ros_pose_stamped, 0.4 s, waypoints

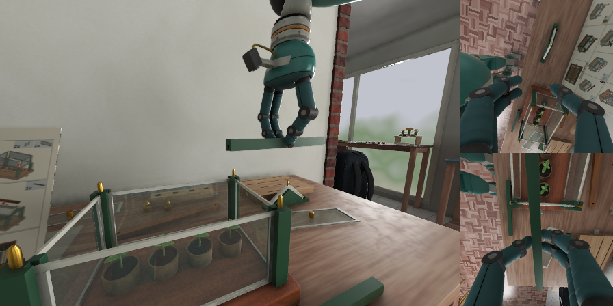R 414 -226 235, 1 0 -100, 99 11 1, 8, tips 0 -13 145, 12 13 146, -12 13 146. L 315 255 312, 0 0 -100, 97 26 0, 45, tips 0 32 146, 12 -31 147, -12 -31 147. Base. Head -22 8. Camera 194 -35 247, 92 -37 -14, -37 -93 0
right_pose: {position: {x: 0.4136, y: -0.2263, z: 0.2354}, orientation: {x: 0.668, y: 0.744, z: 0.006, w: 0.003}}
right_gripper: {position: 0.0084}
right_thumb: {thumb_x: 0.0000, thumb_y: -0.0128, thumb_z: 0.1445}
right_index: {index_x: 0.0115, index_y: 0.0127, index_z: 0.1463}
right_middle: {middle_x: -0.0115, middle_y: 0.0127, middle_z: 0.1462}
left_pose: {position: {x: 0.3152, y: 0.2547, z: 0.3122}, orientation: {x: -0.610, y: -0.792, z: 0.000, w: 0.003}}
left_gripper: {position: 0.0452}
left_thumb: {thumb_x: 0.0000, thumb_y: 0.0315, thumb_z: 0.1456}
left_index: {index_x: 0.0115, index_y: -0.0306, index_z: 0.1466}
left_middle: {middle_x: -0.0115, middle_y: -0.0309, middle_z: 0.1469}
base: {forward: 0.0000, left: 0.0000, turn_left: 0.000}
head: {pan: -0.382, tilt: 0.140}

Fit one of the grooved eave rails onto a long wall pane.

right_pose: {position: {x: 0.4844, y: -0.0998, z: 0.2323}, orientation: {x: 0.694, y: 0.720, z: 0.015, w: 0.012}}
right_gripper: {position: 0.0000}
right_thumb: {thumb_x: 0.0000, thumb_y: 0.0165, thumb_z: 0.1266}
right_index: {index_x: 0.0115, index_y: -0.0104, index_z: 0.1343}
right_middle: {middle_x: -0.0115, middle_y: -0.0112, middle_z: 0.1343}
left_pose: {position: {x: 0.3153, y: 0.2548, z: 0.3117}, orientation: {x: -0.610, y: -0.792, z: 0.000, w: 0.003}}
left_gripper: {position: 0.0455}
left_thumb: {thumb_x: 0.0000, thumb_y: 0.0317, thumb_z: 0.1456}
left_index: {index_x: 0.0115, index_y: -0.0312, index_z: 0.1466}
left_middle: {middle_x: -0.0115, middle_y: -0.0311, middle_z: 0.1469}
base: {forward: 0.0000, left: -0.0001, turn_left: 0.000}
